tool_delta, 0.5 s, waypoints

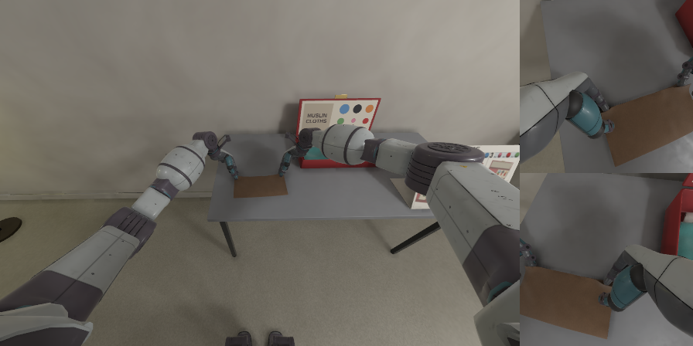R 115 694 630, -43 74 -52, 0 57 82, 11, tips 22 35 153, 23 79 155, 9 54 92. L -128 701 615, 45 73 -51, 1 -58 -82, 12, tips 21 -35 153, 23 -82 155, 9 -54 93. Base. Head 0 48. Camera 733, 0 74 67, 100 0 0

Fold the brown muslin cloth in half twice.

R503505486500500500502t500500500i500502500m500500500 L502495486500500500501t500501500i500500500m500500500 E500500
